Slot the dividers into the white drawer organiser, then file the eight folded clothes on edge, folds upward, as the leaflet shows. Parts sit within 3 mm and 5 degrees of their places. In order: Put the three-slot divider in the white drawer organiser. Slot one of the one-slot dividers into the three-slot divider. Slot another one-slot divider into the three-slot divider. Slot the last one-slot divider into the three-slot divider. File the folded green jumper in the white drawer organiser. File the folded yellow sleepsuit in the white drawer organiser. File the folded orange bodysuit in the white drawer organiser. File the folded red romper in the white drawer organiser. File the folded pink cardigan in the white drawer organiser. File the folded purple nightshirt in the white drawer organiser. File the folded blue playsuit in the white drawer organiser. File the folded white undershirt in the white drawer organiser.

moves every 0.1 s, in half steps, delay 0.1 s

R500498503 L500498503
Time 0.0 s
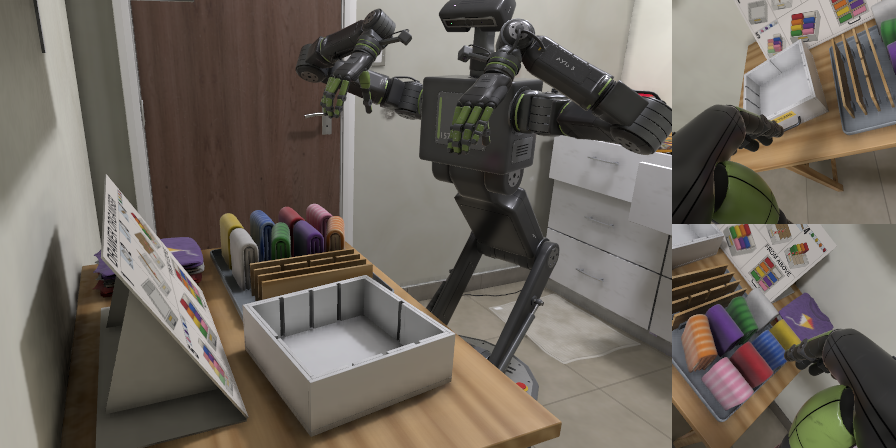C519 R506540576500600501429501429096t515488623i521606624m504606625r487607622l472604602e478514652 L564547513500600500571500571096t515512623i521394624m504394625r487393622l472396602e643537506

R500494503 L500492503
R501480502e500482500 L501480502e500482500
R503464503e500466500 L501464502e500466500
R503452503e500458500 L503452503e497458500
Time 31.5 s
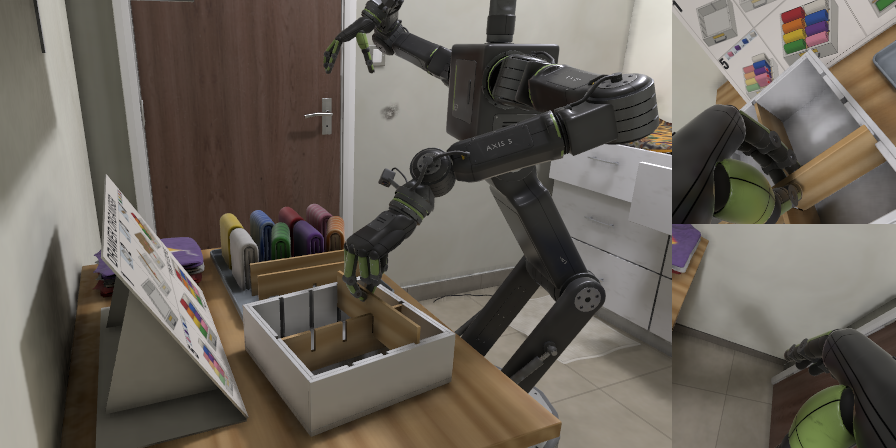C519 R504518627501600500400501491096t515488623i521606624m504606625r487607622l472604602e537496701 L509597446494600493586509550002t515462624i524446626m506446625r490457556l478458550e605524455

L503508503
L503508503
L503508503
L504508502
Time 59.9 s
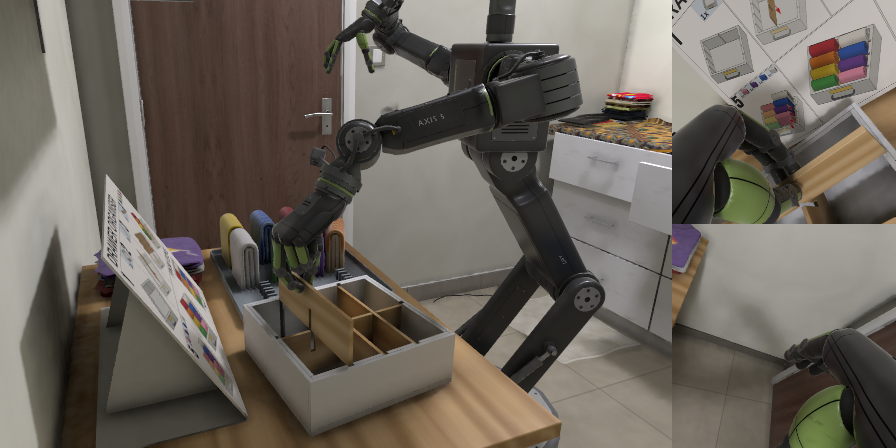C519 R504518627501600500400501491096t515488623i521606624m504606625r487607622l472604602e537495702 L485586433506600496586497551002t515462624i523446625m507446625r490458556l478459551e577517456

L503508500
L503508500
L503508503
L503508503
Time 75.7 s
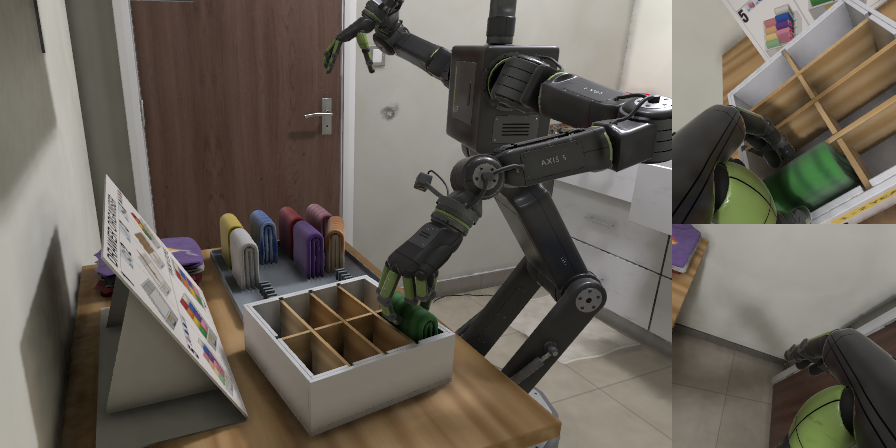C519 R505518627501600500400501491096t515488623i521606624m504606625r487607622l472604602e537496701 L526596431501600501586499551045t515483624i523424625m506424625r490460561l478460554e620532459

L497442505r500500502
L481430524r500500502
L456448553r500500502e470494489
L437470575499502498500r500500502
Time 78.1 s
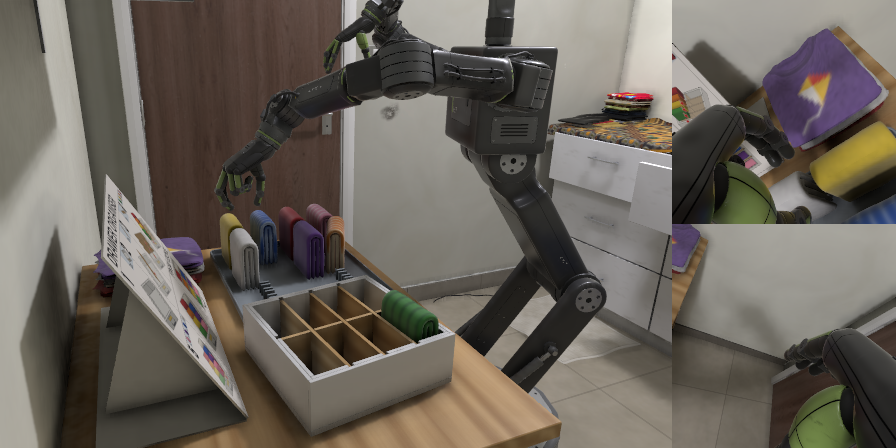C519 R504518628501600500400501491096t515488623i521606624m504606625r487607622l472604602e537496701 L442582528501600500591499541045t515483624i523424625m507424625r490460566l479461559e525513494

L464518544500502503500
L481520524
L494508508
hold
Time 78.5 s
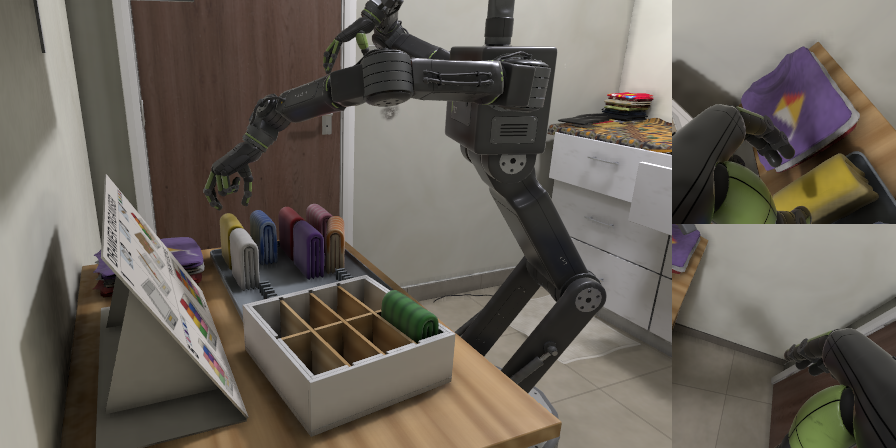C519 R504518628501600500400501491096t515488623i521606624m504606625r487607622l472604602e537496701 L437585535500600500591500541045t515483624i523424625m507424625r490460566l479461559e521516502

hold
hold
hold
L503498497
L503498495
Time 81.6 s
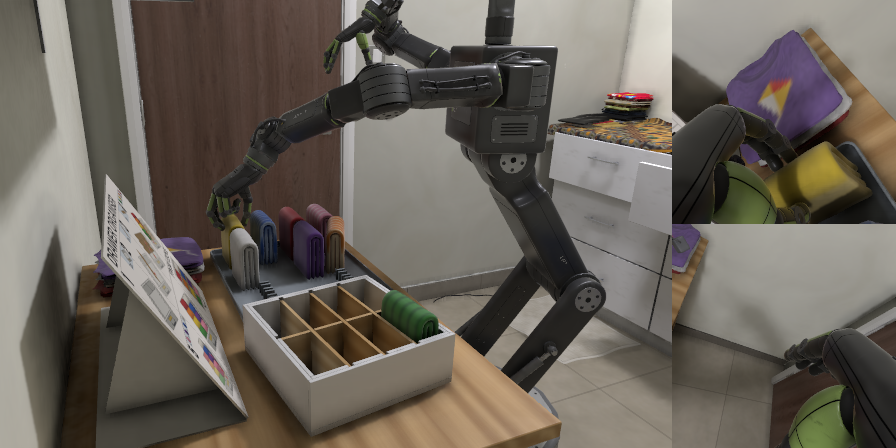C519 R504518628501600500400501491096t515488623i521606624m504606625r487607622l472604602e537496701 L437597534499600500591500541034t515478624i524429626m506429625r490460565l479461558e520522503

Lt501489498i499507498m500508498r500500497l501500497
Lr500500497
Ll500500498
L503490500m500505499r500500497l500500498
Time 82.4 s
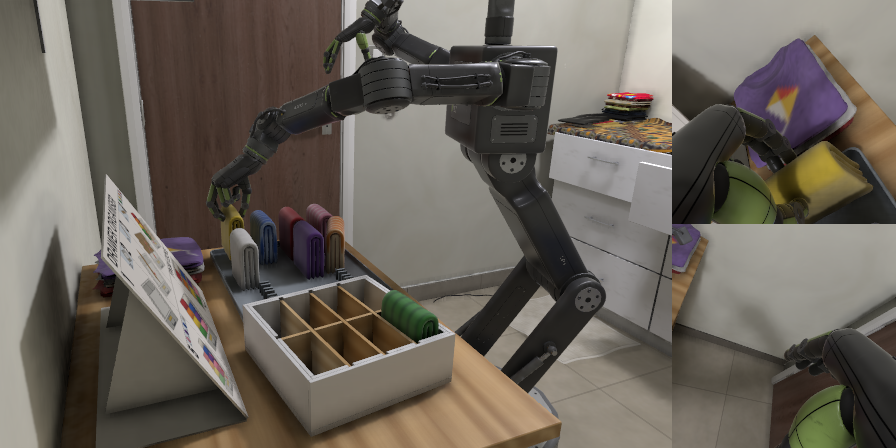C519 R504518628501600500400501491096t515488623i521606624m504606625r487607622l472604602e537495702 L437586534499600500591501541030t515476624i523431625m507432626r490460558l479460552e521515501

L505388493t500489498i500506500m499506498r500499499l500499499e510440494
L511392485e515446487
L525404465e527454467
L543426442499498498500m500507498r500498499l500499499
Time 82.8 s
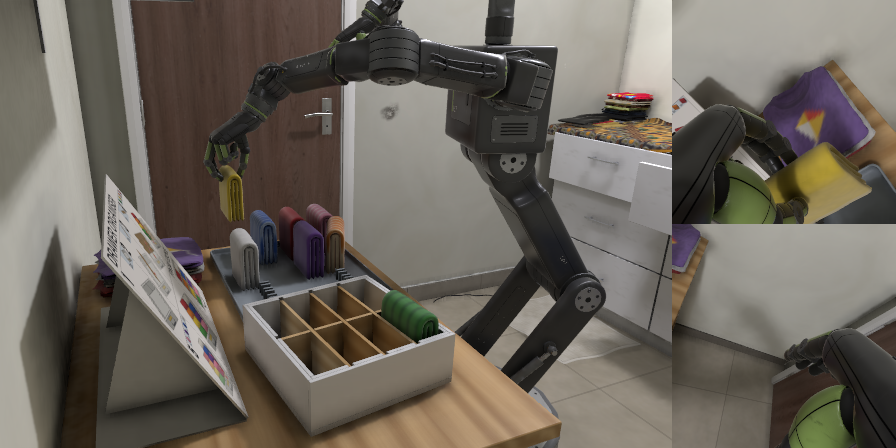C519 R504518628501600500400501491096t515488623i521606624m504606625r487607622l472604602e537496702 L438563532499600500591501541028t515475624i524432626m506432626r490459557l478459551e526502496

L557460422
L564488411500498500500
L565506407502496499500
L565510410
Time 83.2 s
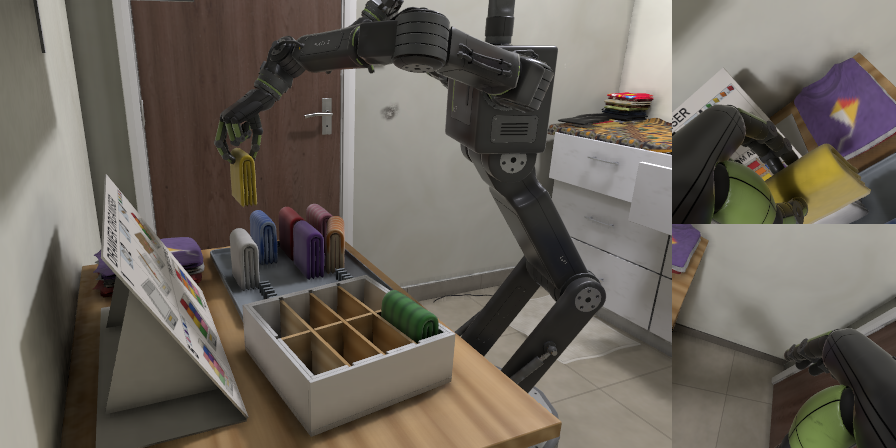C519 R505518628501600500400501491096t515488623i521606624m504606625r487607622l472604602e537496702 L450556515499600500591501542028t515475624i524433626m506433626r490457556l478458551e539501479

L565512413500498500500e573508435
L565514413500496500500
L565512413
L565512413500498497500
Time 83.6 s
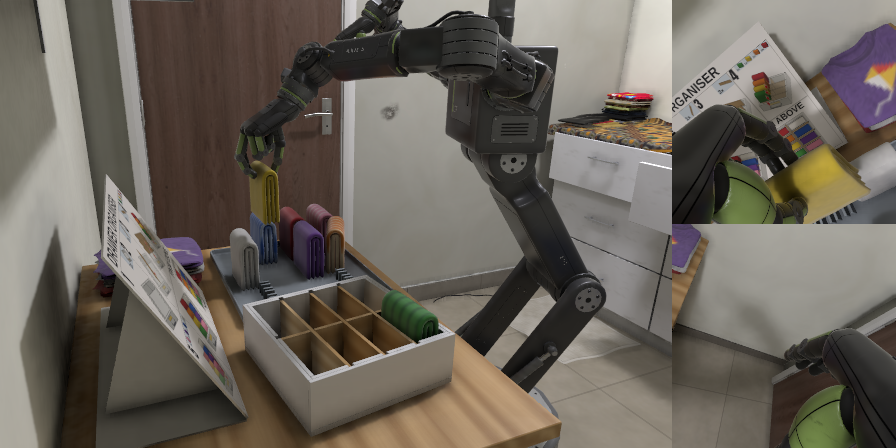C519 R504518627501600500400501491096t515488623i521606624m504606625r487607622l472604602e537496702 L464559495499600500590501545027t515475624i524433626m506433625r490457556l478458551e556505465

L565512413500498497500
L564512411500496500500
L564512411
L565512413499498498500
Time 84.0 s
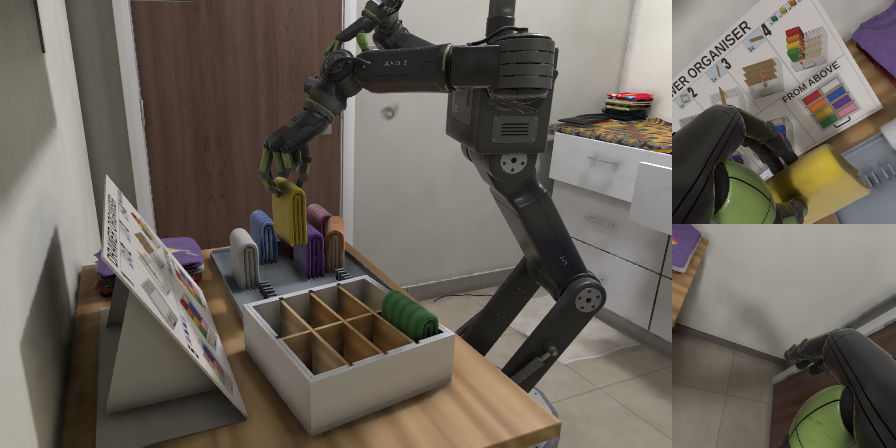C519 R504518627501600500400501491096t515488623i521606624m504606625r487607622l472604602e537496701 L478562475499600500589500546027t515475624i524433626m506433625r490457556l478458551e575512456

L565512413499498498500
L563512414500496500500
L563512414
L563510414499498498500
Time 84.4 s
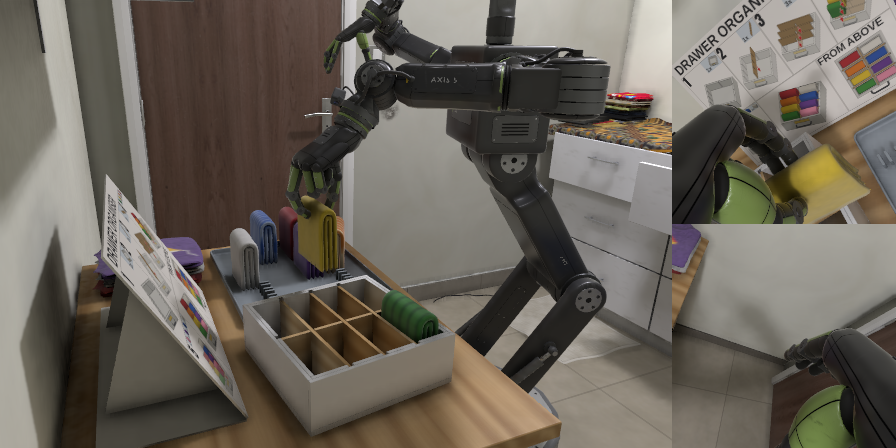C519 R505518627501600500400501491096t515488623i521606624m504606625r487607622l472604602e537496701 L492566455500600500588500548027t515475624i524433626m506433625r490457556l478458551e592519454

L563510414499496498500
L563512414
L562516418500498500500e549528508
L555516426500498500500e541526507
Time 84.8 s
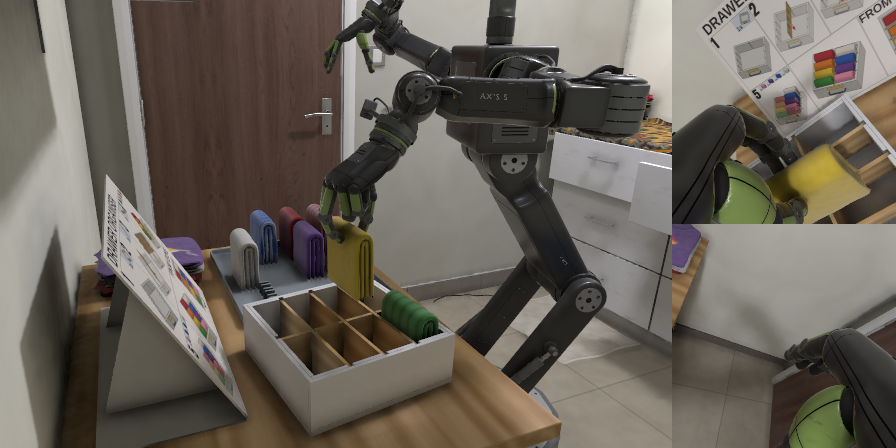C519 R505518627501600500400501491096t515488623i521606624m504606625r487607622l472604602e537496701 L506569436501600500587499550027t515475624i524433626m506433625r490457556l478458551e605525455

L543520445e529518507
L530524464500498500500
L516516481
hold
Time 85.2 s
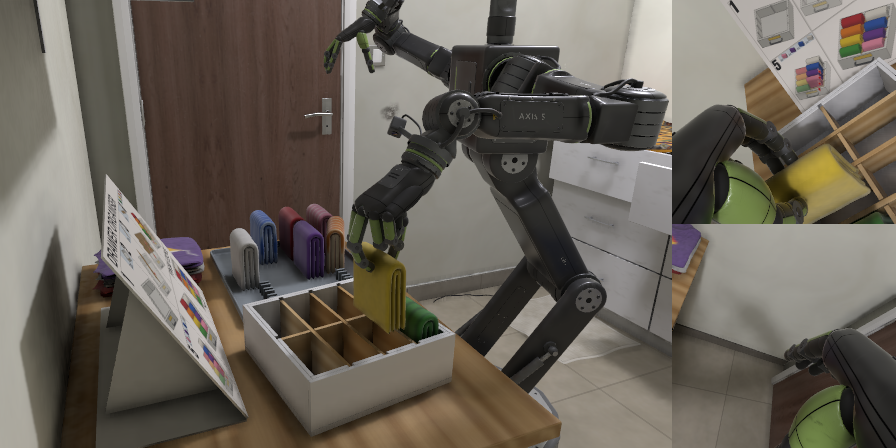C519 R505518627501600500400501491096t515488623i521606624m504606625r487607622l472604602e537496702 L514575424501600501586499551027t515475624i524433626m506433625r490457556l478458551e609527456

hold
hold
hold
L503496503
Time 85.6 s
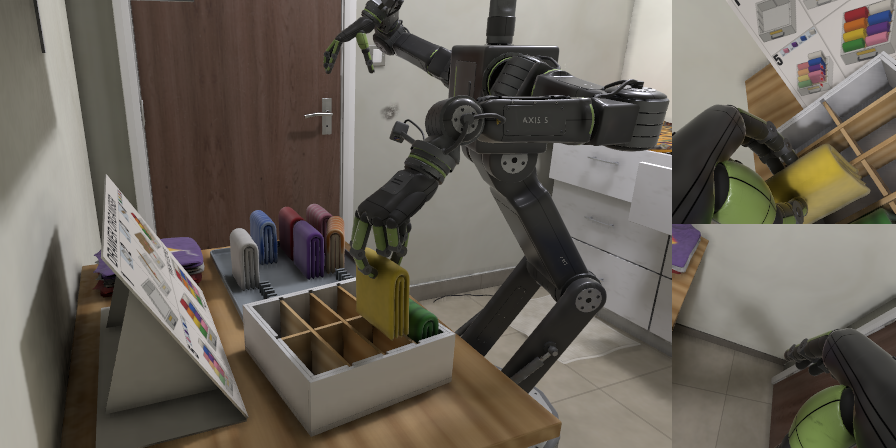C519 R505518627501600500400501491096t515488623i521606624m504606625r487607622l472604602e537496702 L514575424501600501586499551027t515475624i524433626m506433625r490457556l478458551e609527456

L502496506
hold
L501496504
hold
hold
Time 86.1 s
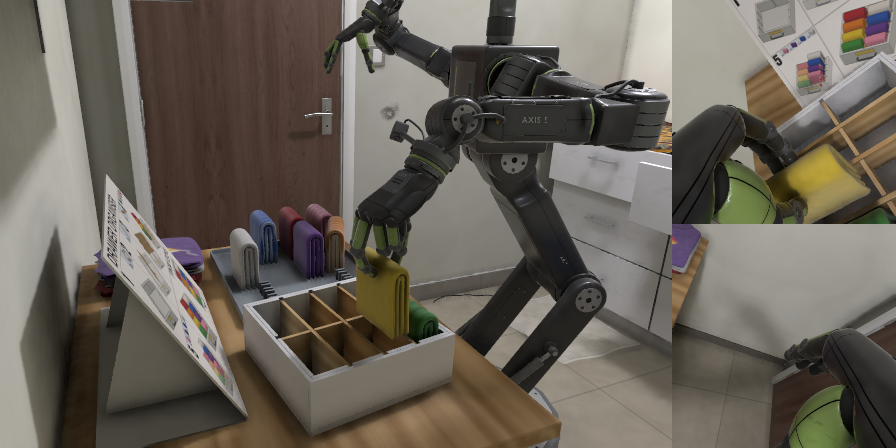C519 R505518627501600500400501491096t515488623i521606624m504606625r487607622l472604602e537496702 L515575425501600501586499551027t515475624i524433626m506433625r490457556l478458551e609527456

L500514500500502500500
L499536498501502502500t502489497i499505498m500505498
L499554498500502503500
L500562500
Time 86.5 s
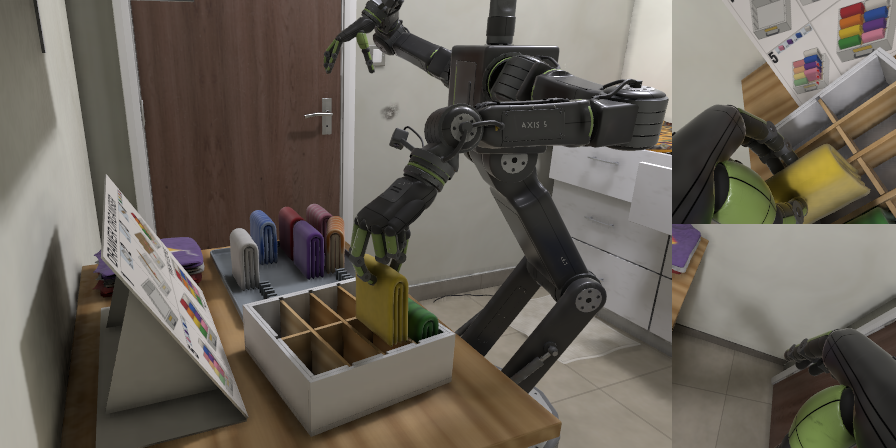C519 R505518627501600500400501491096t515488623i521606624m504606625r487607622l472604602e537496702 L514581424500600501587499550027t515475624i524433625m506433625r490457556l478458551e608527455

L501560502
L503550503
L503536503
L503524503t500490498
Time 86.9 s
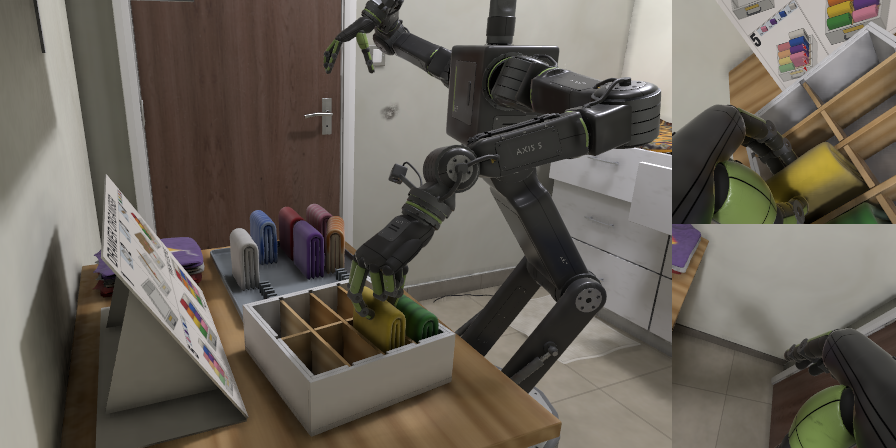C519 R504518627501600500400501491096t515488623i521606624m504606625r487607622l472604602e537496702 L514594424500600501587500550027t516475624i524433625m506433625r490457556l478458551e606525455

L503510503
hold
hold
Lt500492498i499503499m500504498
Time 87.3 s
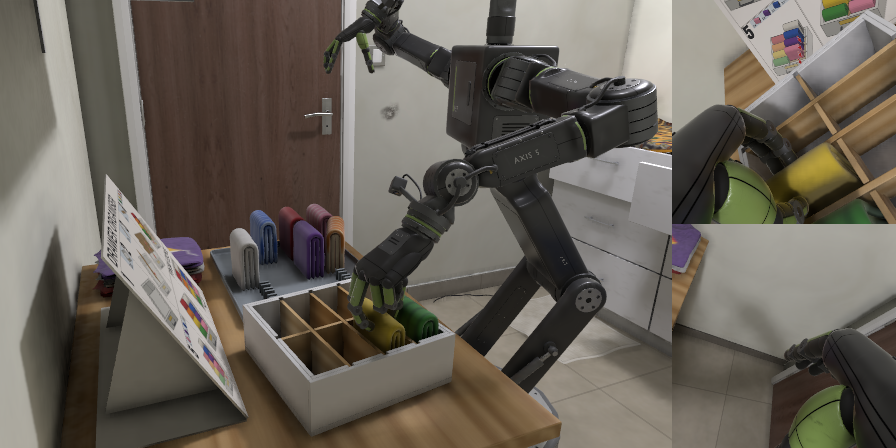C519 R505518627501600500400501491096t515488623i521606624m504606625r487607622l472604602e537496702 L514596424500600501587500550027t515475624i523433625m506433625r490457556l478458551e606525455

Lt500497500i500501500m500501500
L501498502t500501500i500499500m500499500
Lt500503500i500497500m500497500
Lt500505500i500495500m500495500
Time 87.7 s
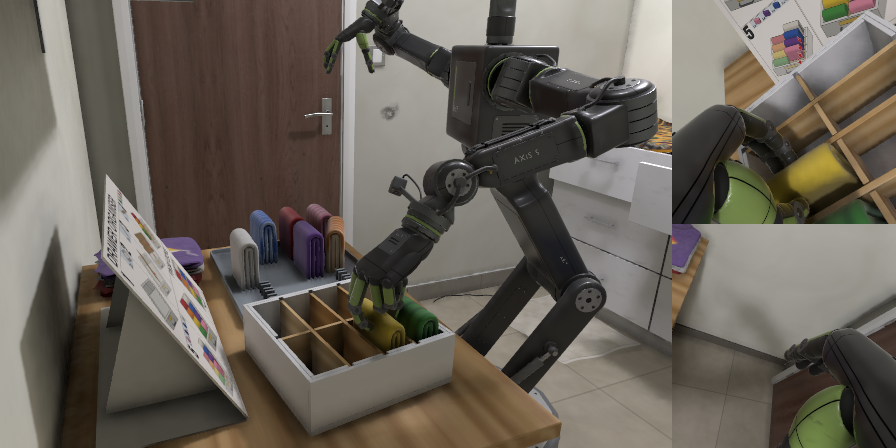C519 R504518627501600500400501491096t515488623i521606624m504606625r487607622l472604602e537496702 L514596424499600501587500550031t515477624i523431625m506431625r490457556l478458551e606525455

Lt500507500i500492500m500491500r500502504l500502504
Lt500505500i500494500m500493500r500501504l500501503
Lm500496500r500502507l501502505
hold
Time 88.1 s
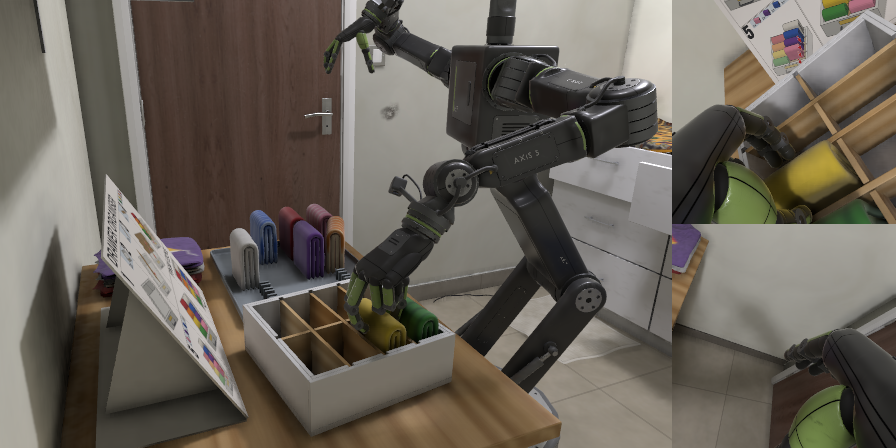C519 R505518627501600500400501491096t515488623i521606624m504606625r487607622l472604602e537496701 L514596424500600501587500550045t515483624i523424625m506423625r490459560l478460554e606525455

Lr500500503l500500502
L503490503r500500502l500500502
L501460507r500500502
L497426515500502500500l500500502
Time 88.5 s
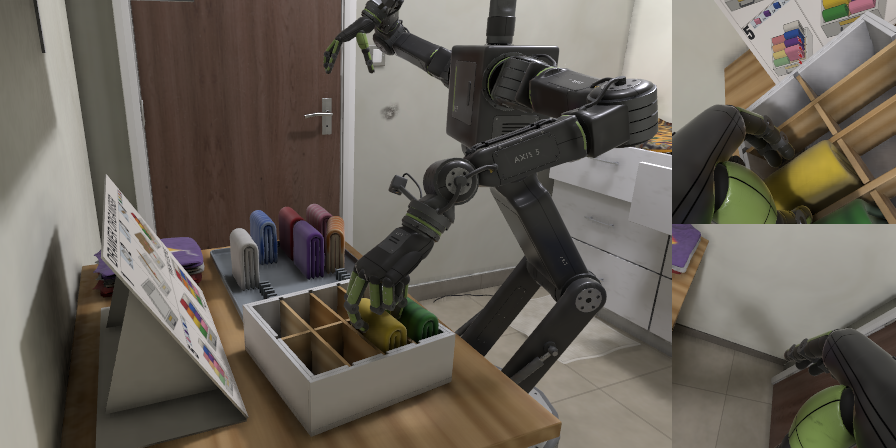C519 R504518627501600500400501491096t515488623i521606624m504606625r487607622l472604602e537496701 L514593425500600501587500550045t515483624i523424625m506423625r490459564l478460557e607526455

L494416539500506500500r500500502l500500502
L490424569500510500500
L487450590500512500500
L483476604500514500500
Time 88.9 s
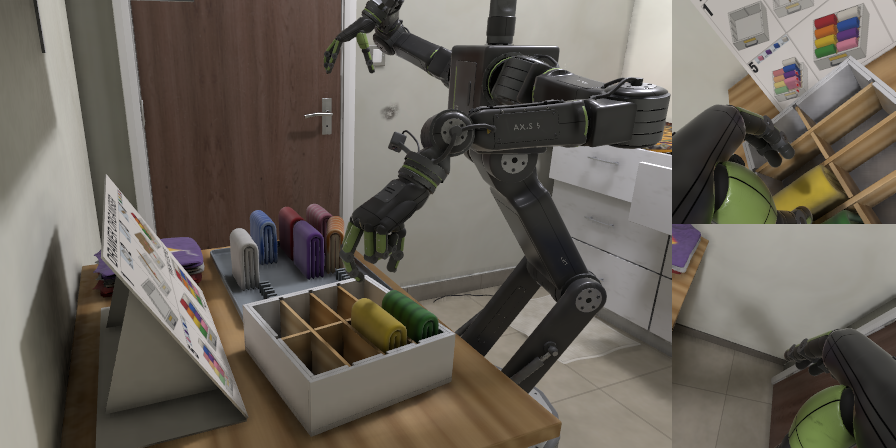C519 R505518627501600500400501491096t515488623i521606624m504606625r487607622l472604602e537496702 L512578438499600500590501544045t515483624i523424625m506423625r490459566l478461559e610526456

L483494609502514499500
L484500611502514499500
L484502611500516500500
L484504611500516500500
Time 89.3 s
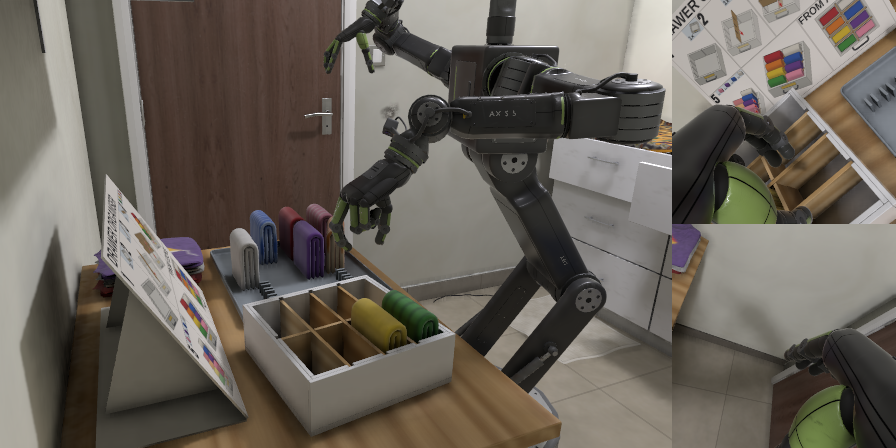C519 R504518627501600500400501491096t515488623i521606624m504606625r487607622l472604602e537496701 L508578462500600500594500534045t515483624i523424625m506423625r490459566l478461559e606524455

L484504611500516500500
L484504611500514500500
L484502611500514500500
L484502611501516502500
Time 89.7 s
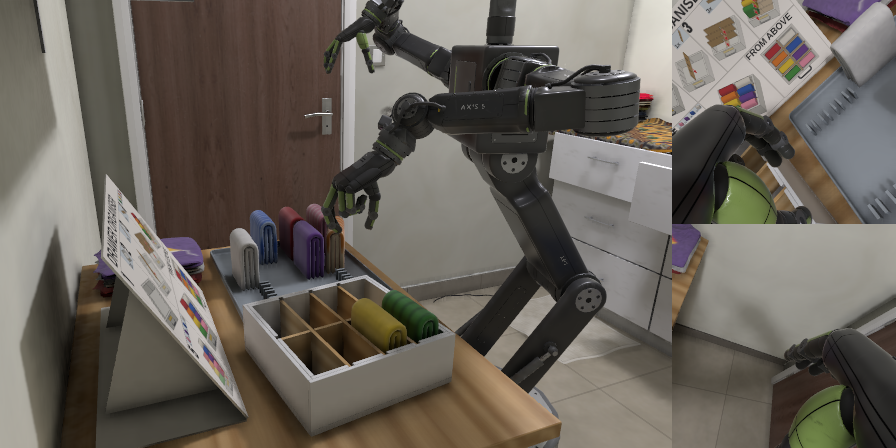C519 R505518627501600500400501491096t515488623i521606624m504606625r487607622l472604602e537496701 L504579486500600500597500523045t515483624i523424625m506423625r490459566l478461559e594521454

Re501500502 L486504610502516499500e420474505
L484502608502514499500e405468512
L483500606498514501500e402470518
L486506610500516500500e400482528
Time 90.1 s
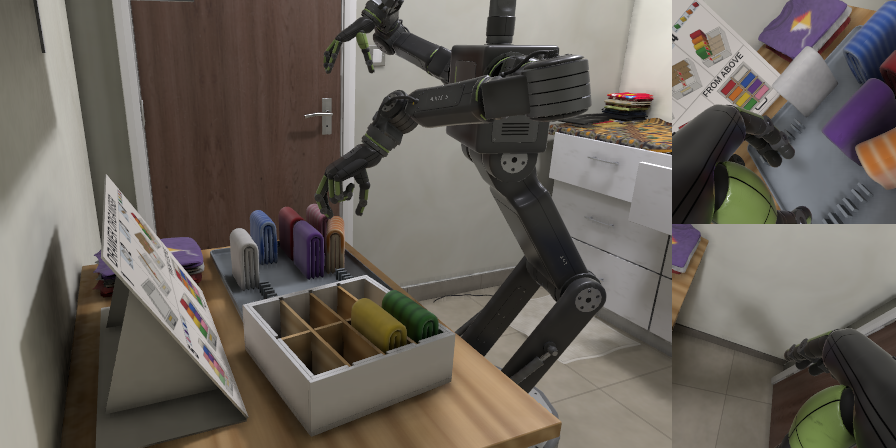C519 R504518627501600500400501491096t515488623i521606624m504606625r487607622l472604602e537495702 L500580510500600500599500512045t515483624i523424625m506423625r490459566l478461559e574515456

L486508604500514500500e401486535
L490510593500512500500e411490537
L491514573501510502500e429496534
L493520551501508502500
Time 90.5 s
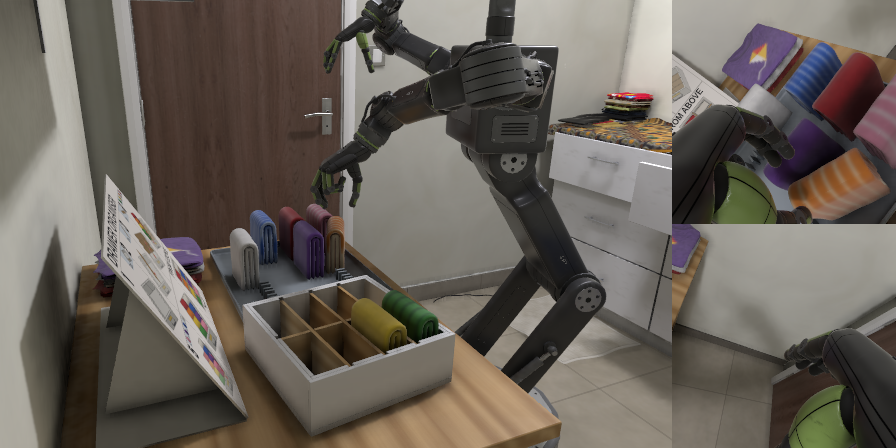C519 R504518628501600500400501491096t515488623i521606624m504606625r487607622l472604602e537495702 L497583530500600500600500502045t515483624i523424625m506423625r490459566l478461559e555513464

L498514525
hold
hold
hold
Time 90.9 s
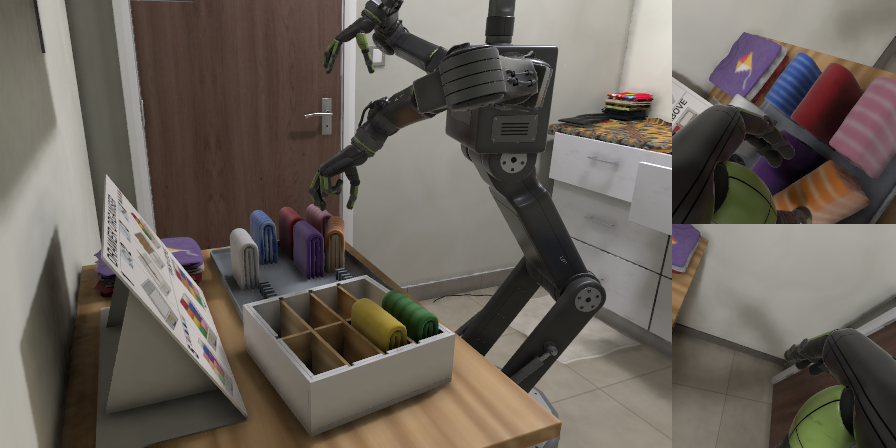C519 R505518627501600500400501491096t515488623i521606624m504606625r487607622l472604602e537495702 L496585533499600500600501500045t515483624i523424625m506423625r490459566l478461559e552514466

hold
hold
L502500499
L500500497
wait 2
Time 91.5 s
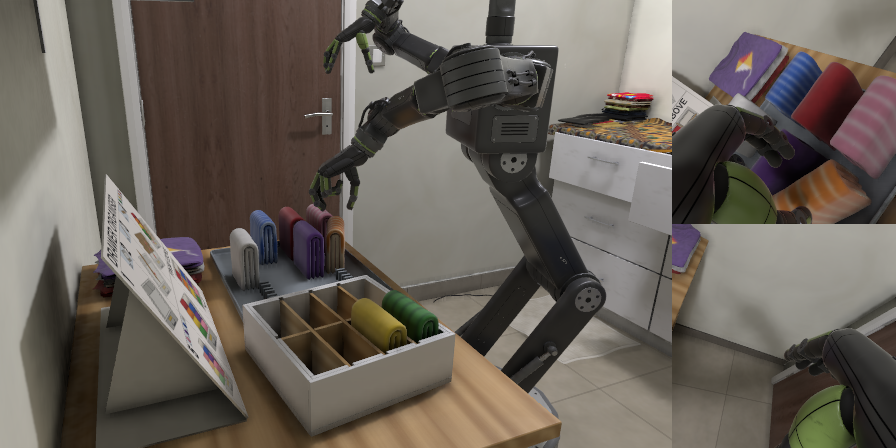C519 R504518627501600500400501491096t515488623i521606624m504606625r487607622l472604602e537495702 L496585533499600500600501500045t515483624i523424625m506423625r490459566l478461559e552514466

hold
L502518499t500503500i500496500m500497500
L503536497
L503542497
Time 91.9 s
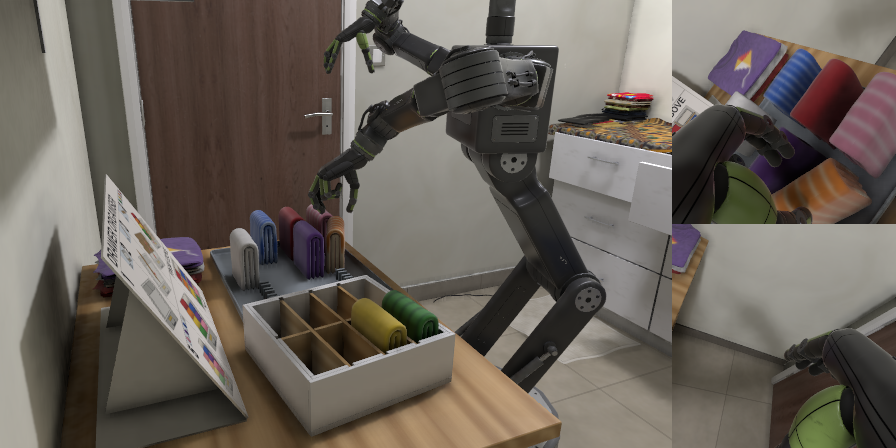C519 R505518627501600500400501491096t515488623i521606624m504606625r487607622l472604602e537495702 L496590532499600500600501500049t515485624i523421625m506421625r490459566l478461559e551516466

L502538499
L503530500
L503520500500500500500
hold
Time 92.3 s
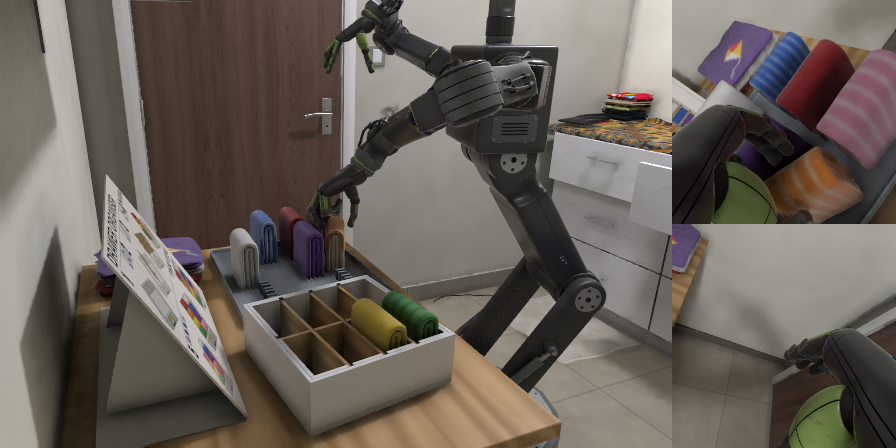C519 R504518627501600500400501491096t515488623i521606624m504606625r487607622l472604602e537495702 L496597532500600500600500500051t515486624i523420625m506420625r490459566l478461559e550520467

L501500502
hold
hold
Lt500494500i500505500m500505500
hold
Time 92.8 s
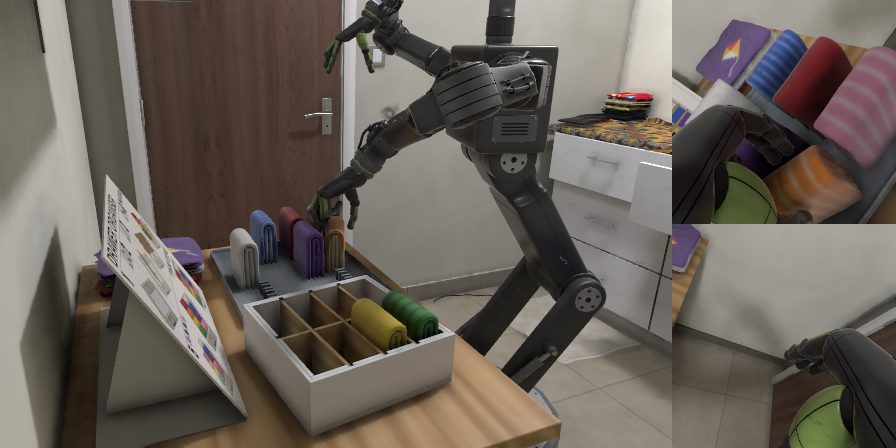C519 R504518627501600500400501491096t515488623i521606624m504606625r487607622l472604602e537495702 L496597532500600500600500500049t515485624i523421625m506421625r490459566l478461559e550520467

Lm500505500
Lt500496500i500504500m500505500
Lt500496500i500504500m500505500
Li500504500m500505500
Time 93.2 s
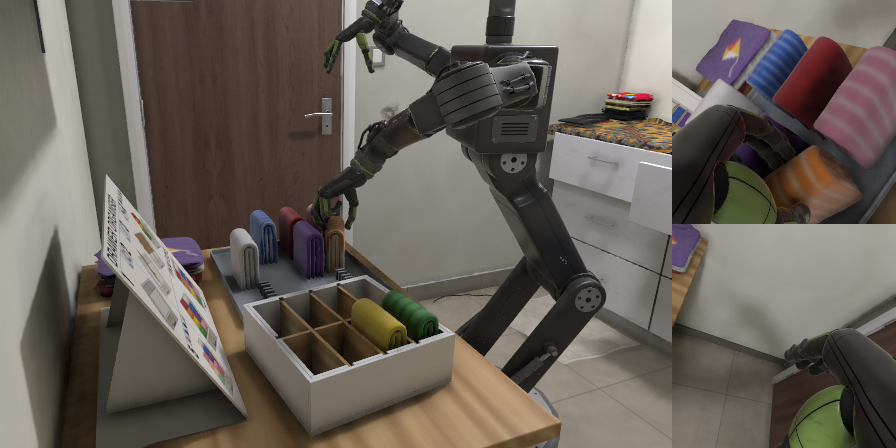C519 R504518627501600500400501491096t515488623i521606624m504606625r487607622l472604602e537495702 L496597532500600500600500500037t515479624i523427625m506428626r490459566l478461559e550520467

Lt499500500i500504500m500501500
Lt500501500i500504500
Lt500499500i500499500m500502499
Lt501493499i500500499m500504499r500500499
Lt501488498i500502499m500506498r500500497l501500498
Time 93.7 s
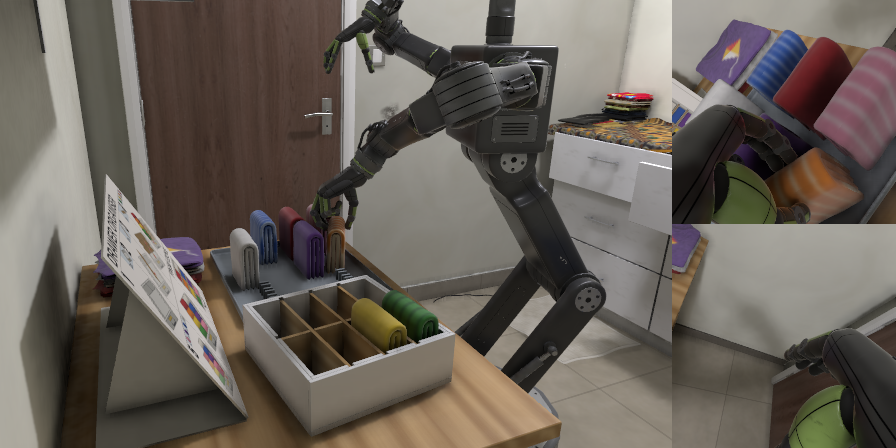C519 R504518627501600500400501491096t515488623i521606624m504606625r487607622l472604602e537495702 L496597532500600500600500500036t515480625i524429625m506429625r490459566l478461559e550520467

Lt501487497i500505499
Lt500489498m499506498r500500497l501499497
L503498500i499505499m499507498r500500497
Ll500500498
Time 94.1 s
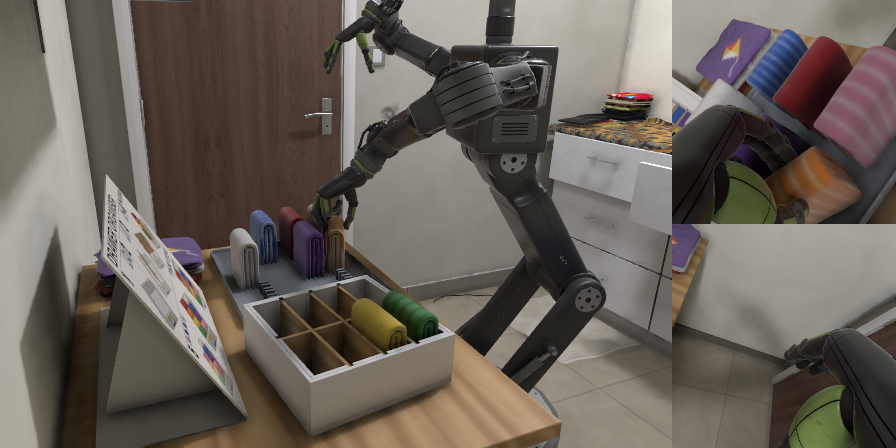C519 R504518627501600500400501491096t515488623i521606624m504606625r487607622l472604602e537495702 L496597532500600500600500500031t515476624i524430625m506430625r490459562l479460556e550520467

Lm500507498r500500497l500500498
Li500505500l500500498
L501492502t500490498r500500497l500499498e498490501
L500462500e503476500
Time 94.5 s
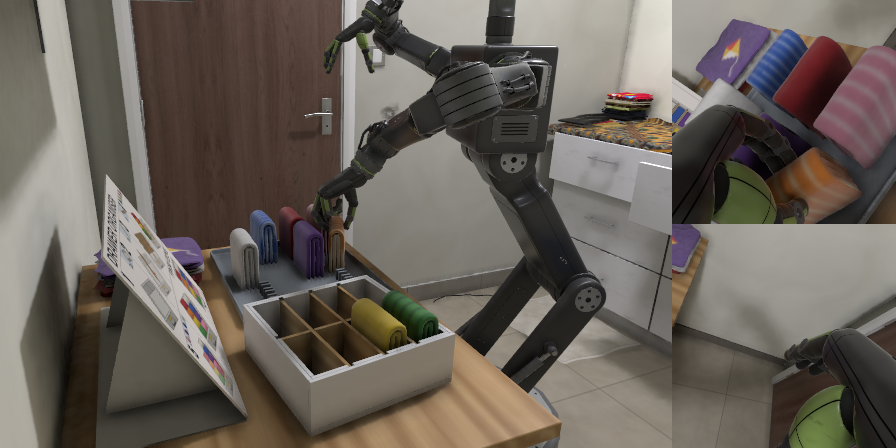C519 R504518627501600500400501491096t515488623i521606624m504606625r487607622l472604602e537495702 L496597532500600500600500500029t515476624i523432625m506432625r491459559l479459554e550520467

L500426500t500489498i500505499m500507499r499499497l500499498e512458495
L503402500
L503394500
L502392496
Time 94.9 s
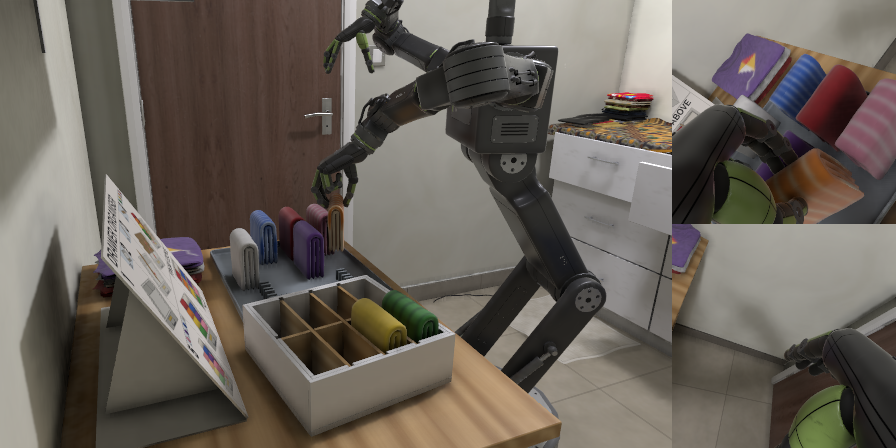C519 R505518627501600500400501491096t515488623i521606624m504606625r487607622l472604602e537495702 L496578532499600500600501500028t515475624i524432625m506432626r490459557l478458552e554510465

L501394486m500507497r500498499l500500499
L501404465499496498500e544468484
L503422439499490498500e557482478
L505450417500488500500e570504471
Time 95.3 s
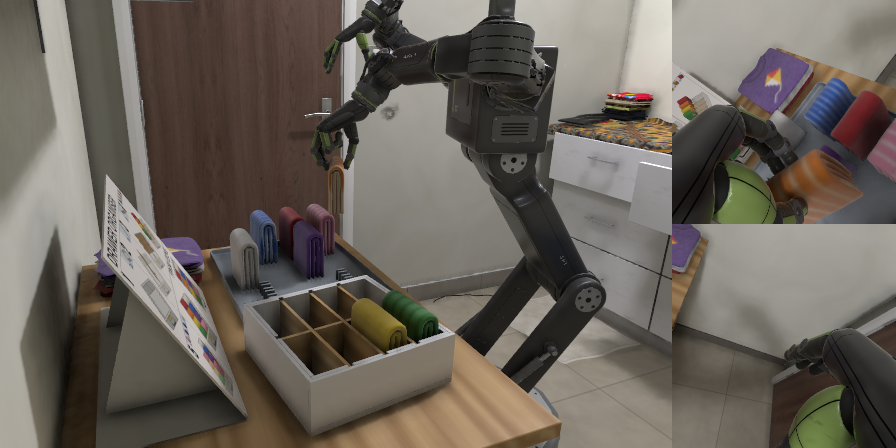C519 R504518628501600500400501491096t515488623i521606624m504606625r487607622l472604602e537496701 L496557525500600500600500504027t515475624i524433625m507433625r490457556l478458551e564504461

L506478400500486500500
L506496393500486500500
L506506393500486500500t501489497i499504499
L505508395500486500500
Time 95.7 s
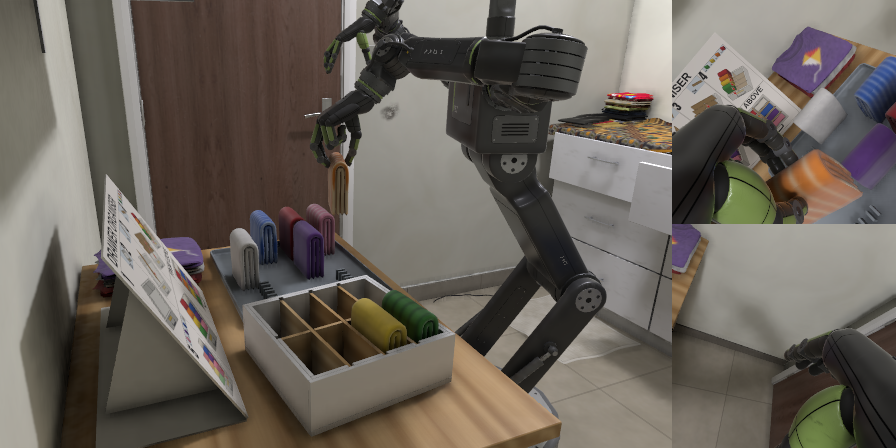C519 R505518627501600500400501491096t515488623i521606624m504606625r487607622l472604602e537496701 L497555502500600501599500514027t515474624i524433625m507433625r490457556l478458551e581511455

L507508397499486498500
L507508397499484498500
L505508395498484501500
L507508394498486501500
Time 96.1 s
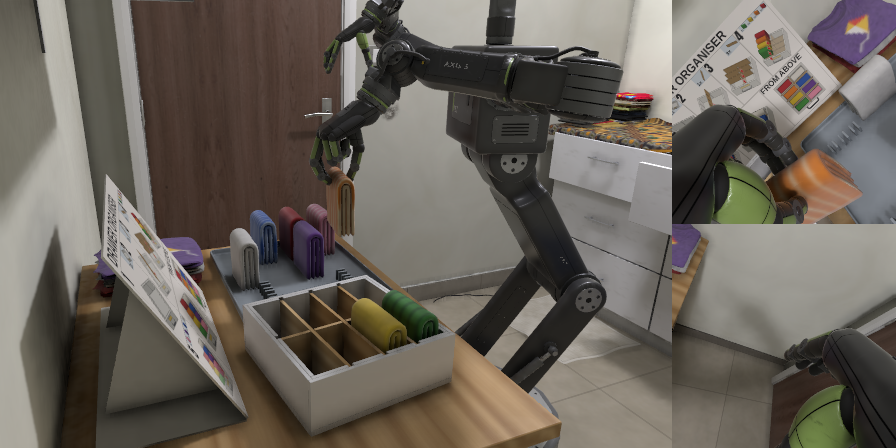C519 R504518627501600500400501491096t515488623i521606624m504606625r487607622l472604602e537496701 L498558478500600501597500525026t515474624i523433625m507433625r490457556l478458551e592518454

L508508396498486501500
L507506397498486501500
L505506395499484498500
L505508395499484498500
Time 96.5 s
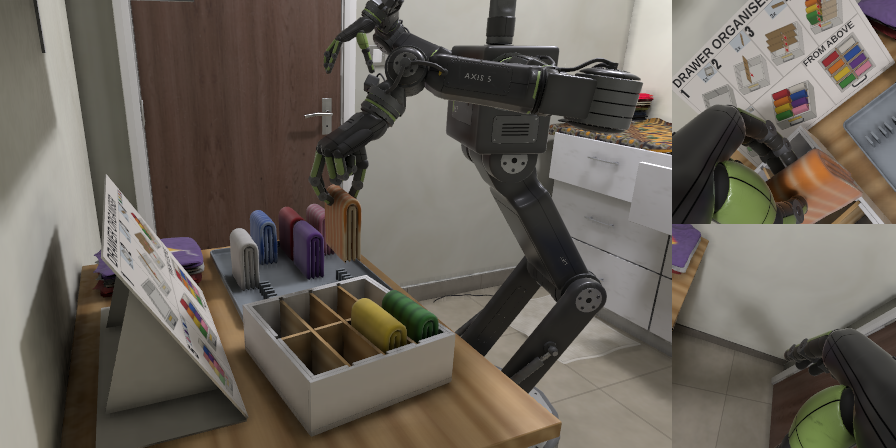C519 R505518627501600500400501491096t515488623i521606624m504606625r487607622l472604602e537496701 L499560454501600501593499536026t515474624i523433625m507433625r490457556l478458551e597521454

L507506397498486501500
L507510397498486501500
L506516400498486501500
L507528410497488500500
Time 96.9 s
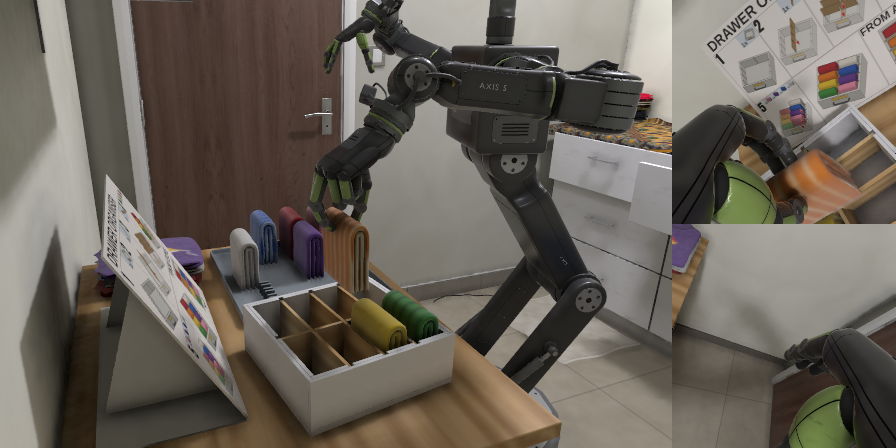C519 R505518627501600500400501491096t515488623i521606624m504606625r487607622l472604602e537496701 L500564431500600501589499546026t515474624i523433625m507433625r490457556l478458551e597521454

L506538427497488500500
L505546456
L503544482
L503526495500498500500
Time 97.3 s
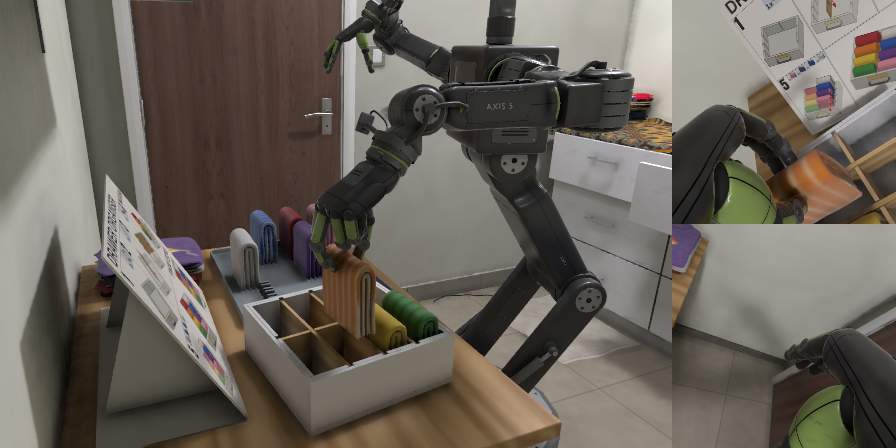C519 R504518627501600500400501491096t515488623i521606624m504606625r487607622l472604602e537496702 L501574419501600500586499550026t515474624i523433625m507433625r490457556l478458551e595521454

hold
hold
L503496503498500501500
hold
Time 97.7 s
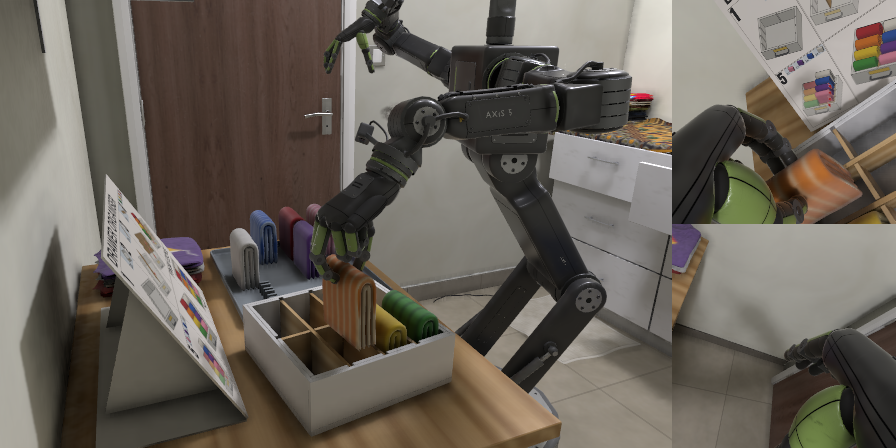C519 R505518627501600500400501491096t515488623i521606624m504606625r487607622l472604602e537496702 L501575419501600500586499551026t515474624i523433625m507433625r490457556l478458551e595521454

hold
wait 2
L501496504
L501496507
hold
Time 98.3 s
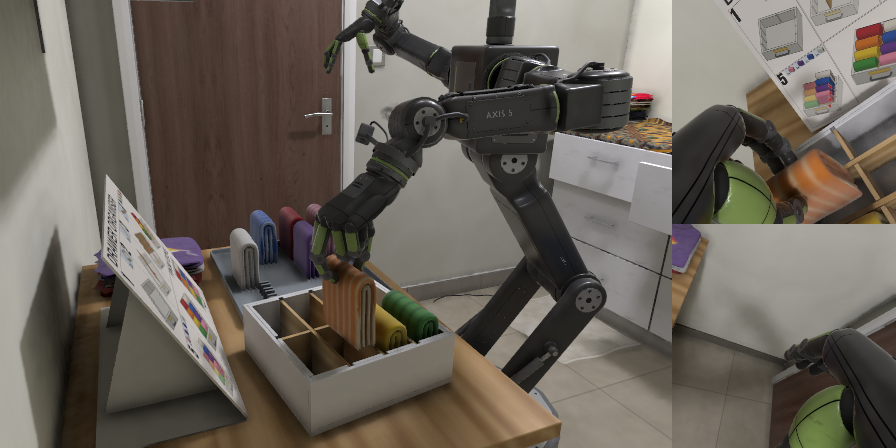C519 R504518627501600500400501491096t515488623i521606624m504606625r487607622l472604602e537496702 L501575420501600500586499551026t515474624i523433625m507433625r490457556l478458551e595521454

hold
Lt500490498i500505499
hold
L502506499
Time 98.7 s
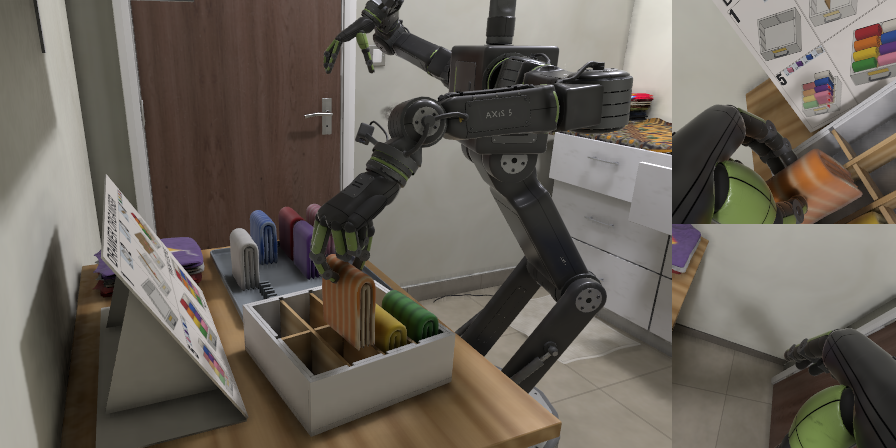C519 R504518627501600500400501491096t515488623i521606624m504606625r487607622l472604602e537496702 L501575420501600500586499551026t515474624i524434625m507433625r490457556l478458551e595521454

L500522497498502501500
L499542498
L501558502
L503562503
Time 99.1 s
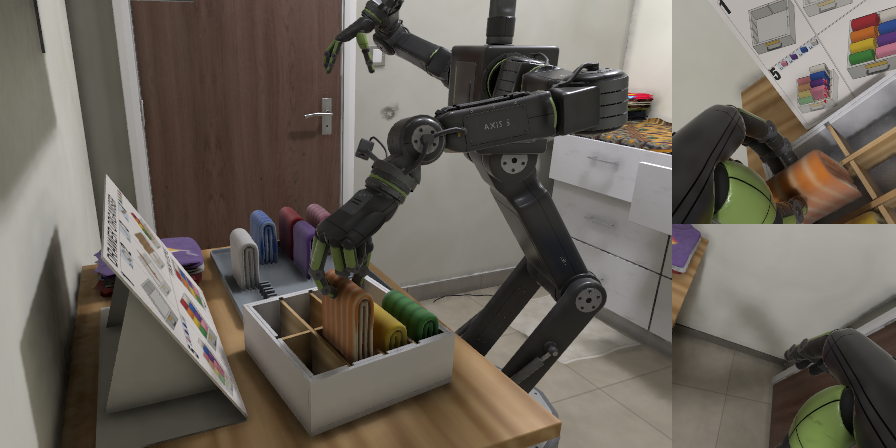C519 R504518627501600500400501491096t515488623i521606624m504606625r487607622l472604602e537496702 L501584419500600500587500550026t515474624i524434625m507433625r490457556l478458551e593521454

L503556503
L501544502
L503530500
L503516503
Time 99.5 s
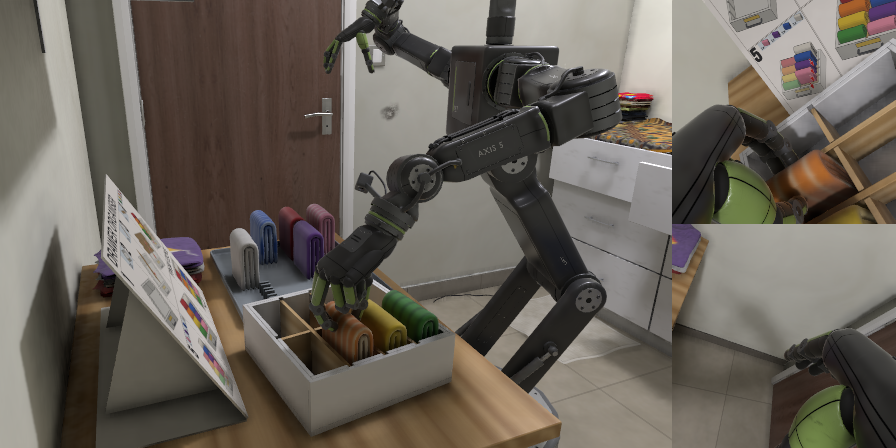C519 R504518627501600500400501491096t515488623i521606624m504606625r487607622l472604602e537496702 L501595419500600500587500550026t515474624i524434625m507433625r490457556l478458551e590522454

hold
hold
Lt501492498i499503499m499505498
Lt500497500i500501500m500502500
